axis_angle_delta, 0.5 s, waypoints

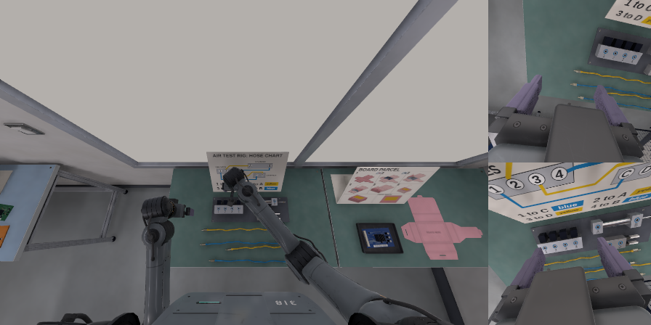R 390 41 221, 0 0 -100, 0 -100 0, 94. L 269 285 289, 0 0 -100, 0 -100 0, 94. Base. Head 0 69. Camera 216 0 1046, 36 0 -93, 0 -100 0

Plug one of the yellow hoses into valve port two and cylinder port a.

right position: -4.2 -6.6 -3.4; rotation: -0.23 0.21 0.95 2.2; gripper: 5.4
left position: -1.5 -2.5 -5.4; rotation: 0.27 0.29 -0.92 2.1; gripper: 5.4
base: 0.0 0.0 0.0
head: 0.1 0.0
